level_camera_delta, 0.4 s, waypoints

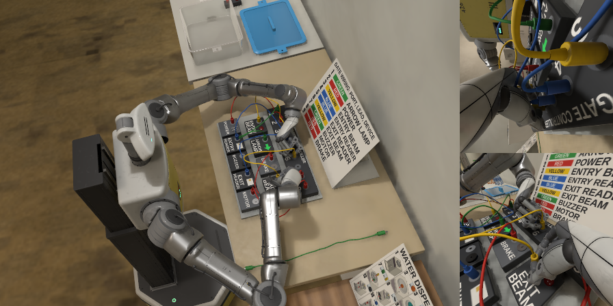R -3 1525 880, -47 79 38, 66 3 75, 2, tips 18 38 122, 19 62 123, 7 49 67, -11 47 60. L 67 1520 977, 39 62 -68, 85 5 53, 1, tips 18 -38 122, 20 -61 123, 7 -49 68, -11 -47 60. Base. Camera 2399, -10 83 55, 99 13 0

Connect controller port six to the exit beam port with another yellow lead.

R500512499500500500499t503524489i505478487m500499500r500500500 L500511500500500501499t503476490i503522487m500500499r500500499 B500500500
